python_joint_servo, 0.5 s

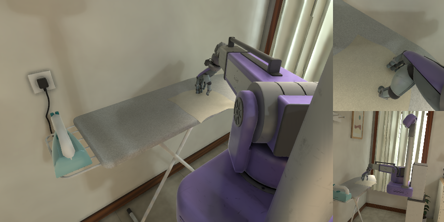R joints 41 85 159 22 -73 -37, 592 -364 909, -24 21 -95, 97 -4 -25, 58, tips 15 11 122, 21 84 123, 3 86 123, -12 87 120, -27 86 105. Torso joints 684. Camera -68 368 1386, 68 -51 -52, -61 -79 -2
arm.servo_j([0.713, 1.478, 0.159, 0.389, -1.281, -0.654])
arm.gripper.move(0.058)
arm.move_thumb(0.015, 0.011, 0.122)
arm.move_index(0.021, 0.084, 0.123)
arm.move_middle(0.003, 0.086, 0.123)
arm.move_ring(-0.012, 0.087, 0.120)
arm.move_little(-0.027, 0.086, 0.105)
torso.move(0.684)

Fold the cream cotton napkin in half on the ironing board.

arm.servo_j([0.865, 1.446, 0.073, 0.592, -1.174, -0.919])
arm.move_middle(0.004, 0.084, 0.123)
arm.move_ring(-0.012, 0.085, 0.119)
